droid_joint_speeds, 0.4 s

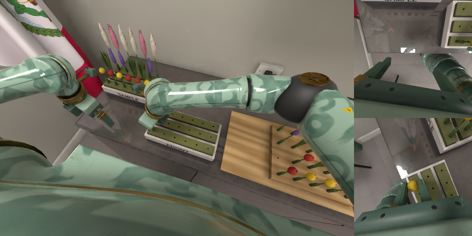R joints 83 -11 -105 87 88 -70 46, 329 198 165, 8 34 -94, 98 -20 1, 27. L joints -35 76 24 139 99 -101 59, 276 373 202, 6 -1 -100, -24 -97 0, 110. Torso joints 386. Base. Camera 113 21 641, 48 16 -86, 31 -95 0

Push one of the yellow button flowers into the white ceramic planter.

[0.00, 0.01, 0.00, 0.01, -0.01, 0.00, 0.00, 0.56, 0.00, 0.00, 0.00, 0.00, 0.00, 0.00, 0.00, 0.00, 0.000, 0.000, 0.000, 0.000]
